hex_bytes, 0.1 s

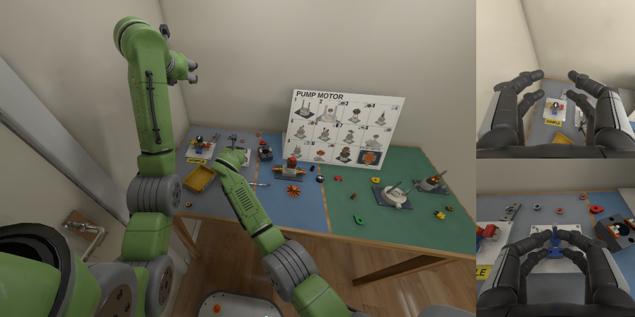R -9 579 555, 11 58 81, 99 1 -14, 3, tips 18 -12 144, 18 8 142, -18 19 146, -18 -20 146. L -182 262 599, 1 58 82, 100 0 -1, 36, tips 18 26 147, 18 -26 146, -18 -27 146, -18 27 147. Base. Camera 630, 0 75 67, 100 0 0

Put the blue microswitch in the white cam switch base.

800800800800800800F9E800800800800800800800800800800800800800800800800800800B5F800800800800800800800800800800800800800800800
